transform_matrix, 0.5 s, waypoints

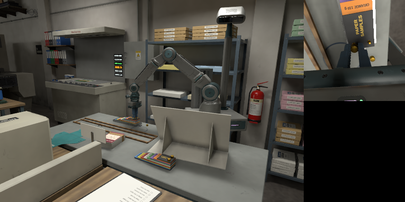R -130 -517 78, 0 0 -100, -75 66 0, 15. Base. Camera 1346 -495 539, -97 7 -23, 7 100 1
matrix: -0.657 -0.754 -0.002 -0.130 -0.754 0.657 0.002 -0.517 0.000 0.003 -1.000 0.078; gripper: 0.015
base: 0.000 0.000 0.000

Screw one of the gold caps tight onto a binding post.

matrix: -0.657 -0.754 -0.003 -0.131 -0.754 0.657 0.001 -0.519 0.001 0.003 -1.000 0.070; gripper: 0.000
